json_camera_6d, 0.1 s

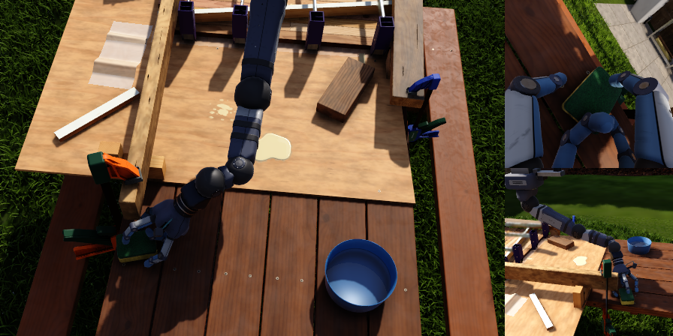R -267 188 1494, -68 62 40, -31 -73 61, 92, tips 0 -55 146, 51 0 147, 0 53 146, 21 0 94. Base. Camera 1381, 2 -54 -84
{"arm": {"position": [-0.267, 0.188, 1.494], "rotation": [-0.668, -0.291, -0.685, -0.305, -0.732, 0.609], "gripper": 0.092, "thumb": [0.000, -0.055, 0.146], "index": [0.051, 0.000, 0.147], "middle": [0.000, 0.053, 0.146], "ring": [0.021, 0.000, 0.094]}, "base": [0.000, 0.000, 0.000]}

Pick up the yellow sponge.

{"arm": {"position": [-0.267, 0.188, 1.494], "rotation": [-0.668, -0.291, -0.685, -0.305, -0.732, 0.609], "gripper": 0.075, "thumb": [0.000, -0.041, 0.146], "index": [0.039, 0.000, 0.147], "middle": [0.000, 0.040, 0.146], "ring": [0.021, 0.000, 0.095]}, "base": [0.000, 0.000, 0.000]}
